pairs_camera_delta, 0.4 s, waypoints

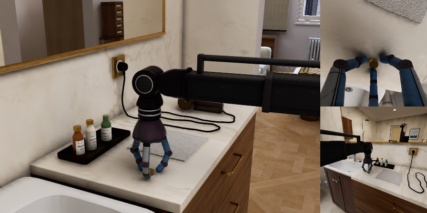R -28 171 990, -1 95 30, 77 19 -60, 36, tips 0 -26 146, 22 13 146, -22 13 146. Camera 476, 0 -95 -30

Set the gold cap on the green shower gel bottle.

position x=+0 y=+0 z=+0 rotation rx=+0.1 ry=+0.0 rz=-0.1 grip=-5 thumb thumb_x=+0 thumb_y=+4 thumb_z=+0 index index_x=-1 index_y=-1 index_z=+0 middle middle_x=+1 middle_y=-1 middle_z=+0
